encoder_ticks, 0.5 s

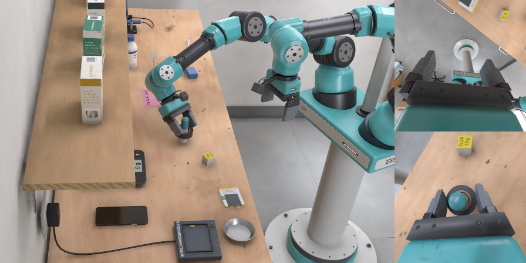R joints -5 64 49 26 81 71, 759 -86 60, -25 69 -68, 94 33 0, 59. L joints -14 30 75 -20 81 18, 661 249 334, 0 0 -100, 0 -100 0, 94. Camera 1564 1270 1200, -43 -68 -59, -87 48 8
1992,2778,2608,2348,2971,2853,59,1893,2388,2898,1824,2968,2250,94

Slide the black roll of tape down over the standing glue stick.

2003,2804,2612,2347,2948,2831,49,1893,2388,2898,1824,2968,2250,94
